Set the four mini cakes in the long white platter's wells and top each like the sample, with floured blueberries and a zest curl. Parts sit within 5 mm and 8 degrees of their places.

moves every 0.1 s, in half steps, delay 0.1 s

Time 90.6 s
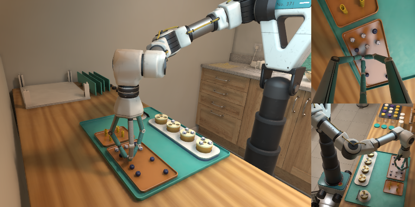C520 R483596387500600500597500474010t500487699i510506699m491506699e514515474

R585470601e483500619
R592472610
R596472615
R599474615
R599474615
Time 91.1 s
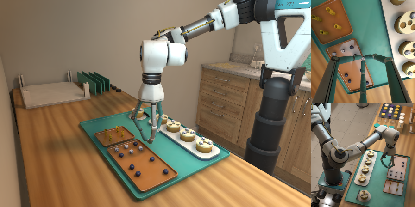C520 R499591406499600499597500474010t500487699i510506699m491506699e511516497

R599476615
R596478615
R590482607
R581486596
R565494573
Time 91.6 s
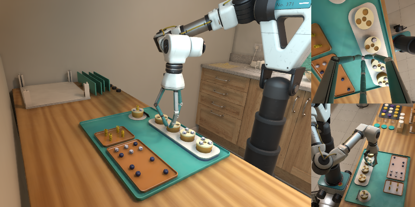C520 R519586430499600499597500474010t500487699i510506699m491506699e514514520

R547498552
R528500529
R514500514
hold
hold
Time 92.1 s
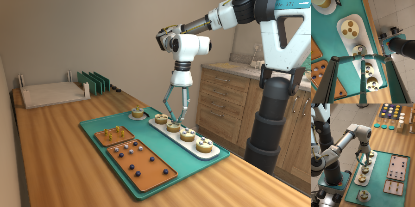C520 R527586438500600500597500474010t500487699i510506699m491506699e517513529

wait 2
R504504499
R506510498
R506514498
R505512496i496498498m503499499
R503508497t500501500i499499500m501500500
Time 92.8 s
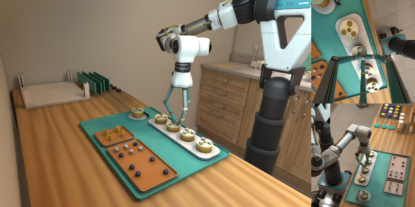C520 R527588438500600500597500474010t500487699i510506699m491506699e517513529

R504504499t500499500i501500500m499500500
Rt500498500i501501500m499500500
Rt500498500i502501500m498501500
Rt500498500i502501500m498501500
Ri503502500m497502500
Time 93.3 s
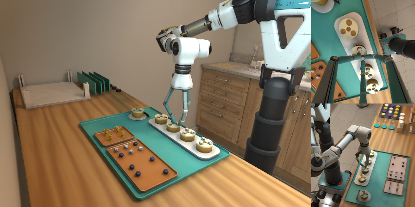C520 R527589438500600500597500474014t500486699i511507699m489506699e518514529

hold
Rt500499500m498501500
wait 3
R500490497
R494482492500498500500
R477478475500488500500
